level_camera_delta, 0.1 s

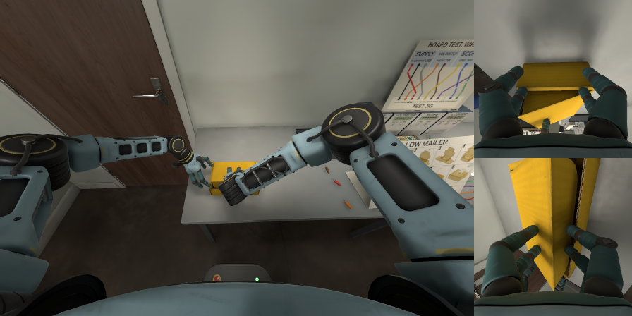R -10 587 336, 0 80 59, 1 59 -80, 38, tips 18 -28 130, 19 26 130, -19 27 130, -19 -28 130. L -139 608 377, 38 92 0, 1 -1 100, 86, tips 18 51 131, 19 -51 131, -19 -51 131, -19 52 131. Base. Head 0 52. Camera 1452, 0 79 61, 100 0 0

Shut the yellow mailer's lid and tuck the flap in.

R505499501494500500498t500501500i500499500m500499500r500502500 L500501500500500500501t500500500i500500500m500500500r500499500 B500500500 E500500
